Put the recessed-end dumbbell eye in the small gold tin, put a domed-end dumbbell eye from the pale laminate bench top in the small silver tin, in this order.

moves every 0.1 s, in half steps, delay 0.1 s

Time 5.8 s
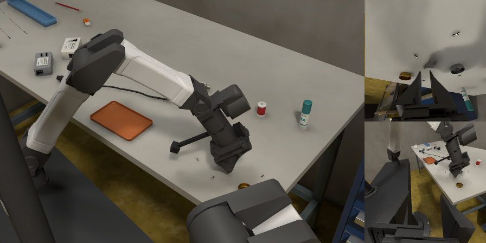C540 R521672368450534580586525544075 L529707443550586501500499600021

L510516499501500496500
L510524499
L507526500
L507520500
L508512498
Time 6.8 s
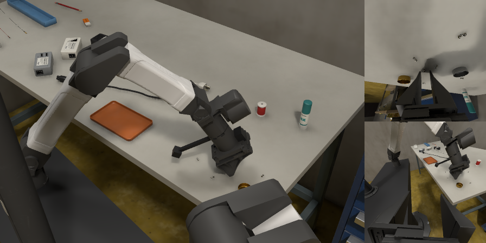C540 R521672368450534580586525544075 L531711443552585501500499600021

hold
L502504501500498500497
hold
hold
L502504501498498499508
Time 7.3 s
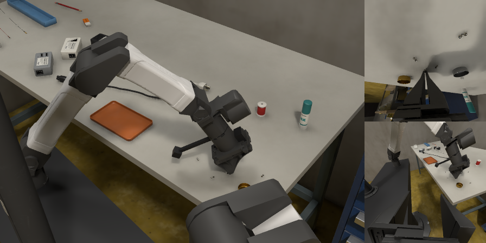C540 R521672368450534580586525544075 L531711443552585501500499600003

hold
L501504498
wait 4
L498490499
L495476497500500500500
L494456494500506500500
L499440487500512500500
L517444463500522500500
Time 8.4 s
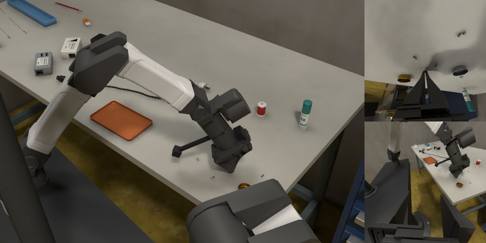C540 R521672368450534580586525544075 L531709443553585501500499600003

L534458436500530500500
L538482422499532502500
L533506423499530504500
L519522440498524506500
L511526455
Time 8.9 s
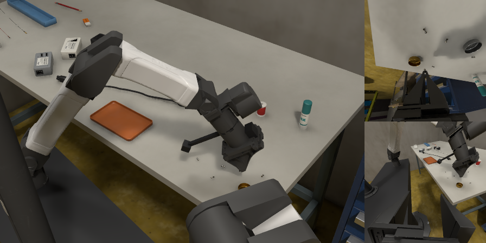C540 R521672368450534580586525544075 L538700434555583494513498599003

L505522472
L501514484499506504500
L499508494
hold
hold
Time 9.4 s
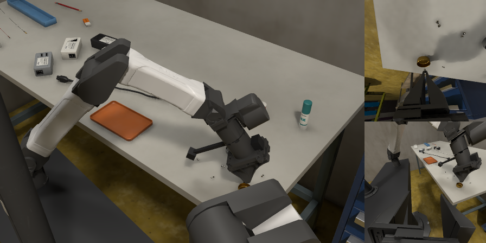C540 R521672368450534580586525544075 L540703428554584490520499598003

L495516497
L495526497
L495538497499504502500
L498542496
L502534497
